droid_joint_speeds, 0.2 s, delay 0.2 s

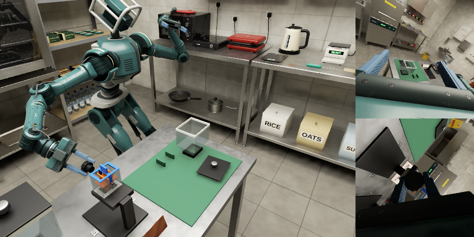R joints 113 109 -115 59 -37 63 149, 339 -720 175, 84 20 -51, 21 74 64, 37. L joints 63 36 -3 144 73 -84 -128, 354 120 497, 69 -72 -7, -67 -68 30, 110. Torso joints 338. Base. Camera 868 -1193 738, -32 80 -51, 93 36 -2

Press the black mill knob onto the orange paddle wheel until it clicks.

[0.09, -0.31, -0.33, -0.32, 0.32, -0.03, -0.14, 0.75, 0.00, 0.00, 0.00, 0.00, 0.00, 0.00, 0.00, 0.00, 0.000, 0.000, 0.000, 0.00]
